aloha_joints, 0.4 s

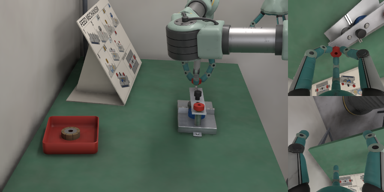R joints 97 33 -88 100 -122 116 118, 501 -146 173, 0 0 -100, 0 100 0, 142, tips 0 -82 147, 71 41 147, -71 41 147. L joints 81 41 -77 102 -137 122 147, 501 213 103, -1 0 -100, -64 77 0, 24, tips 0 20 146, 17 -9 146, -18 -10 146. Torso joints 378. Base. Camera -421 1199 605, 70 -59 -39, -63 -77 3
[1.416, 0.719, -1.341, 1.781, -2.393, 2.129, 2.574, 0.17, 0.000, 0.020, 0.146, 0.017, -0.009, 0.146, -0.018, -0.010, 0.146, 1.701, 0.572, -1.537, 1.737, -2.127, 2.031, 2.064, 1.00, 0.000, -0.082, 0.147, 0.071, 0.041, 0.147, -0.071, 0.041, 0.147, 0.378, 0.000, 0.000, 0.000]

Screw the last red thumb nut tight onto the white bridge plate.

[1.375, 0.712, -1.293, 1.780, -2.442, 2.169, 2.820, 0.06, 0.000, 0.009, 0.141, 0.001, 0.000, 0.137, -0.002, -0.002, 0.138, 1.701, 0.572, -1.537, 1.738, -2.127, 2.031, 2.065, 1.00, 0.000, -0.082, 0.147, 0.071, 0.041, 0.147, -0.071, 0.041, 0.147, 0.378, 0.000, 0.000, 0.000]
